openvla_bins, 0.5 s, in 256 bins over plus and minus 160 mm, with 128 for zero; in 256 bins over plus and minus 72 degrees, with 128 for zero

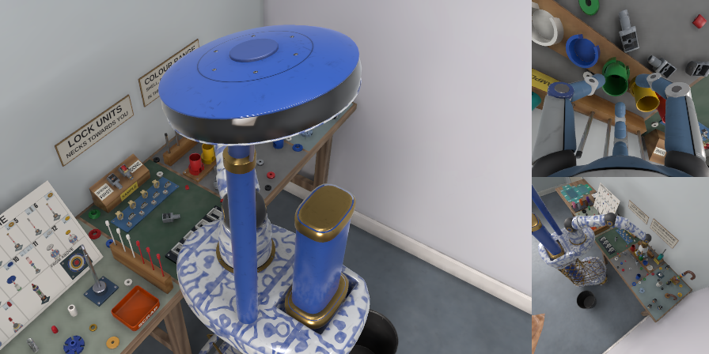R -174 -157 1933, 0 69 73, -51 62 -59, 51, tips 0 -33 147, 29 17 146, -29 16 146. Base. Camera 1376, 0 -69 -72

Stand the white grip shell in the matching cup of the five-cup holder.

109 173 54 128 128 129 91 128 128 128 128 128 128 128 128 128 128 128 128
